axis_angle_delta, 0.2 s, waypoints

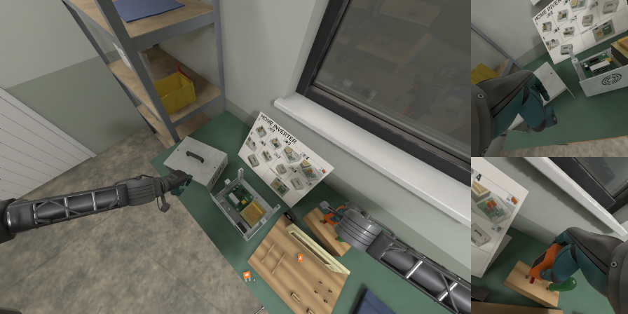R 417 -339 211, 0 -3 -100, 70 -71 2, 36, tips 17 22 124, 23 72 126, 4 73 126, -13 62 120. L 416 276 172, 0 1 -100, -94 35 0, 6, tips 18 -32 106, 18 -62 108, 7 -43 74, -10 -40 66. Base. Head 11 59. Camera 226 13 827, 51 10 -86, 20 -98 0

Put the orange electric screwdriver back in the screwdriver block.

right position: 0.0 0.0 -2.0; rotation: -0.53 -0.83 -0.15 0.2; gripper: 2.1; thumb: 0.3 4.0 -1.6; index: -0.3 -2.5 -0.8; middle: 0.0 -1.4 -0.5; ring: 0.1 -0.2 0.0
left position: 0.0 0.0 0.0; gripper: 0.6; thumb: 0.0 0.0 0.0; index: 0.0 0.0 0.0; middle: 0.0 0.0 0.0; ring: 0.0 0.0 0.0
base: 0.0 0.0 0.0
head: 0.1 0.0
